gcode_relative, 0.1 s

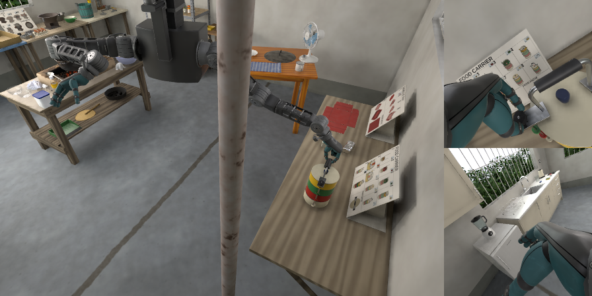R 504 -286 648, 81 17 -55, 13 -98 -12, 96, tips 15 -12 123, 21 106 124, 4 106 125, -13 107 122. L 119 900 235, 1 1 -100, -18 -98 -1, 9, tips 7 -29 124, 22 -61 126, 7 -45 70, -10 -42 62. Base. Camera 1248 593 1219, -72 -19 -66, -25 97 -1

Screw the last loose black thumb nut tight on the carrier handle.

T2 G91 G1 X0.0 Y0.0 Z0.0 A0.0 B0.0 C0.0 S0.0
